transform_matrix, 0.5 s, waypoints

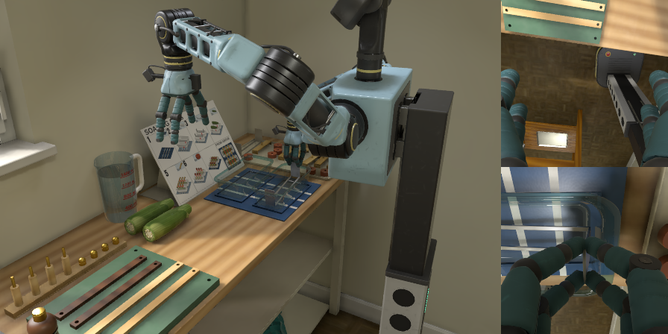R 370 -360 102, -1 -1 -100, -9 -100 1, 0, tips 19 -6 131, 19 7 131, -19 7 130, -19 -6 131. L 385 339 465, 0 0 -100, 0 -100 0, 112, tips 19 66 131, 19 -66 131, -19 -66 131, -19 66 131. Base. Camera -187 1199 824, 39 -82 -41, -91 -42 -2
right matrix: 0.996 -0.094 -0.008 0.370 -0.094 -0.995 -0.011 -0.360 -0.007 0.012 -1.000 0.102; gripper: 0.000; thumb: 0.019 -0.006 0.131; index: 0.019 0.007 0.131; middle: -0.019 0.007 0.130; ring: -0.019 -0.006 0.131
left matrix: 1.000 0.001 -0.002 0.385 0.001 -1.000 0.000 0.339 -0.002 0.000 -1.000 0.465; gripper: 0.112; thumb: 0.019 0.066 0.131; index: 0.019 -0.066 0.131; middle: -0.019 -0.066 0.131; ring: -0.019 0.066 0.131
base: 0.000 0.000 0.000

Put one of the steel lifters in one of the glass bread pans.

right matrix: 0.995 -0.093 -0.022 0.370 -0.096 -0.968 -0.232 -0.359 0.001 0.233 -0.973 0.079; thumb: 0.019 0.020 0.115; index: 0.019 -0.031 0.101; middle: -0.019 -0.029 0.102; ring: -0.019 0.031 0.101
left matrix: 1.000 0.001 -0.002 0.385 0.001 -1.000 -0.001 0.339 -0.002 0.001 -1.000 0.465
